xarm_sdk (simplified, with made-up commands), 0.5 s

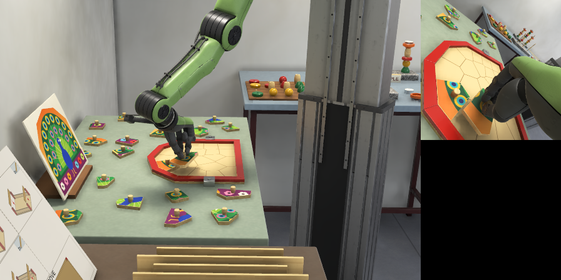R 302 -295 845, -24 8 -97, -95 -21 21, 4, tips 15 36 124, 24 53 126, 7 57 125, -10 42 58. Base. Camera 1446 609 1404, -77 -54 -34, -58 81 1
arm.set_servo_cartesian([302.4, -295.3, 844.9, 167.5, 7.3, -79.1])
arm.set_gripper_position(35)
arm.move_thumb(15.4, 36.0, 124.2)
arm.move_index(23.9, 53.0, 126.0)
arm.move_middle(6.7, 56.8, 124.9)
arm.move_ring(-9.9, 42.3, 57.9)
base.move(0.0, 0.0, 0.0)

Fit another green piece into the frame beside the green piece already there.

arm.set_servo_cartesian([303.2, -293.2, 830.0, 173.3, 5.9, -76.3])
arm.set_gripper_position(0)
arm.move_thumb(15.7, 42.2, 122.6)
arm.move_index(23.5, 49.6, 124.7)
arm.move_middle(6.4, 53.8, 123.7)
arm.move_ring(-9.9, 42.3, 57.8)
base.move(0.1, 0.0, 0.0)
